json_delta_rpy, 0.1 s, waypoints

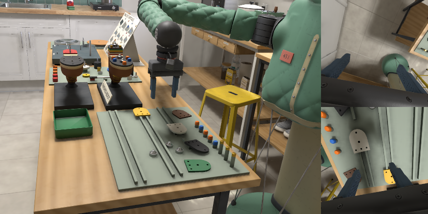R 649 -109 926, 0 -1 -100, 99 -12 0, 67. L 564 563 1156, 0 0 -100, 0 -100 0, 110. Base. Camera 1142 788 1306, -44 -81 -39, -89 45 7

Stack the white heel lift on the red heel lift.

{"right": {"position": {"x": -27.2, "y": 55.3, "z": -57.3}, "rotation": {"roll": 0.5, "pitch": -0.4, "yaw": -2.8}}, "left": {"position": {"x": -0.1, "y": -0.3, "z": 0.4}, "rotation": {"roll": 0.0, "pitch": -0.1, "yaw": 0.0}}, "base": {"forward": -0.1, "left": 0.2, "turn_left": 0.0}}
